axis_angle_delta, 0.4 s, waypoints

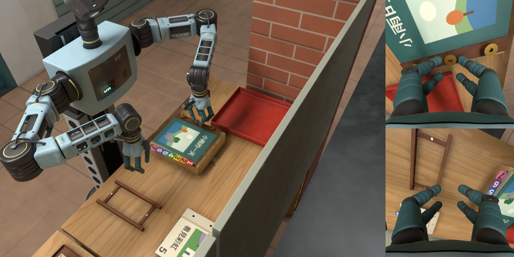R 377 -195 153, 0 0 -100, -32 95 0, 30, tips 19 -23 131, 19 23 131, -19 23 131, -19 -24 131. L 404 157 92, 0 0 -100, -96 27 0, 27, tips 19 22 131, 19 -21 130, -19 -21 130, -19 21 130. Base. Camera 955 -671 1048, -41 57 -71, 84 54 -5

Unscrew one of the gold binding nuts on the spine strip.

right position: 0.0 0.0 0.0; gripper: 3.0; thumb: 0.0 0.0 0.0; index: 0.0 0.0 0.0; middle: 0.0 0.0 0.0; ring: 0.0 0.0 -0.1
left position: 1.1 -0.8 -0.1; rotation: -0.01 0.00 -1.00 41.5; gripper: 1.9; thumb: 0.0 -0.2 0.1; index: 0.0 0.5 0.1; middle: 0.0 0.5 0.1; ring: 0.0 -0.5 0.1
base: 0.0 0.0 0.0
